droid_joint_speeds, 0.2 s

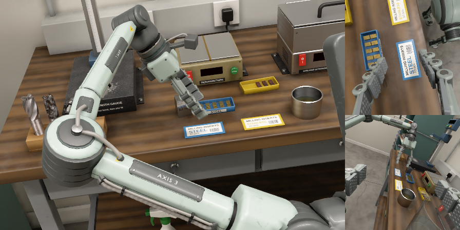R joints 46 31 14 126 -65 85 -16, 391 -120 221, 13 99 -7, 98 -11 19, 116. L joints -29 117 41 92 -39 87 -70, 498 310 76, 0 -48 -88, -100 1 0, 60. Torso joints 240. Camera -320 373 627, 82 0 -58, -8 -99 -11

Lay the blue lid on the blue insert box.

[0.00, 0.00, 0.00, 0.00, 0.00, 0.00, 0.00, 0.00, -0.03, 0.02, -0.02, 0.01, -0.01, -0.01, 0.00, 0.48, 0.000]
